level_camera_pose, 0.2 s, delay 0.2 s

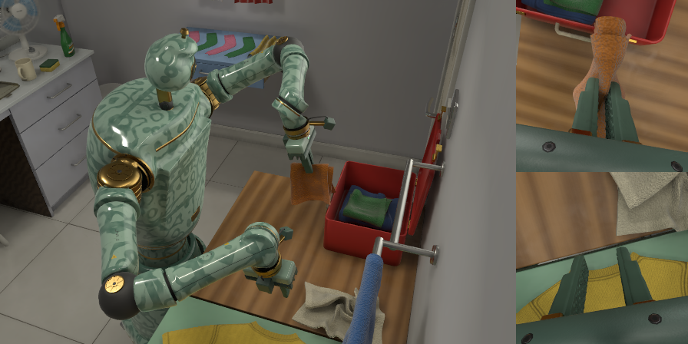R 12 904 705, 18 96 19, 92 -10 -38, 30. L 113 787 1032, 27 96 3, -34 12 -93, 9. Base. Camera 1026, -2 61 79, 100 4 0
R503726426518596519592490462030 L528697508527596503466512407009 B500500500

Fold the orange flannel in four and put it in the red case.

L545693516531594515465526410004
